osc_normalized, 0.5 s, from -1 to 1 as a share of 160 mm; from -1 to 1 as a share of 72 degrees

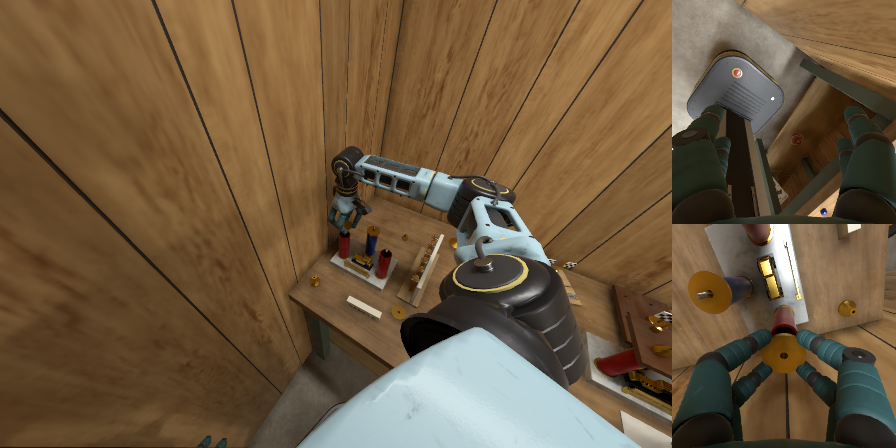R 472 -419 945, 0 0 -100, 1 100 0, 22, tips 19 -19 131, 19 19 130, -19 20 131, -19 -20 131. L 240 171 793, 11 -37 -92, 67 -65 34, 112, tips 19 66 131, 19 -66 131, -19 -66 131, -19 66 131. Base. Head -42 45. Camera 113 -56 1458, 53 -47 -71, -67 -74 0

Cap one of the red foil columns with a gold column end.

[0.003, -0.002, -0.042, 0.000, 0.000, 0.000, 0.86, 0.000, 0.000, 0.000, 0.000, 0.000, 0.000, 0.000, 0.000, 0.000, 0.000, 0.000, 0.000, 0.000, 0.000, 0.000, 0.000, 0.000, 0.000, -1.00, 0.000, 0.000, 0.000, 0.000, 0.000, 0.000, 0.000, 0.000, 0.000, 0.000, 0.000, 0.000, 0.000, 0.000, 0.000, 0.000, 0.000]
